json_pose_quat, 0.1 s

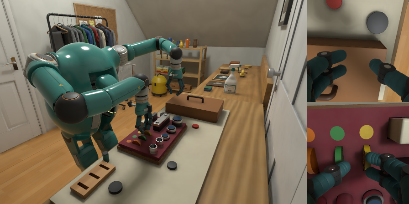R 379 -20 87, 0 6 -100, -2 100 6, 20, tips 0 -19 145, 12 18 146, -12 18 146. L 383 328 166, 0 0 -100, -100 -1 0, 30, tips 0 24 145, 12 -23 147, -12 -23 147. Base. Camera 775 -608 508, -47 80 -37, 87 50 -2
{"right": {"position": [0.379, -0.020, 0.087], "rotation": [0.001, -0.009, 0.999, 0.031], "gripper": 0.020, "thumb": [0.000, -0.019, 0.145], "index": [0.012, 0.018, 0.146], "middle": [-0.012, 0.018, 0.146]}, "left": {"position": [0.383, 0.328, 0.166], "rotation": [0.001, 0.710, -0.704, 0.000], "gripper": 0.030, "thumb": [0.000, 0.024, 0.145], "index": [0.012, -0.023, 0.147], "middle": [-0.012, -0.023, 0.147]}, "base": [0.000, 0.000, 0.000]}

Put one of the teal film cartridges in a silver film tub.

{"right": {"position": [0.360, -0.074, 0.093], "rotation": [0.001, -0.009, 1.000, 0.022], "gripper": 0.024, "thumb": [0.000, -0.021, 0.145], "index": [0.012, 0.021, 0.146], "middle": [-0.012, 0.020, 0.146]}, "left": {"position": [0.382, 0.328, 0.166], "rotation": [0.000, 0.710, -0.704, -0.001], "gripper": 0.031}}
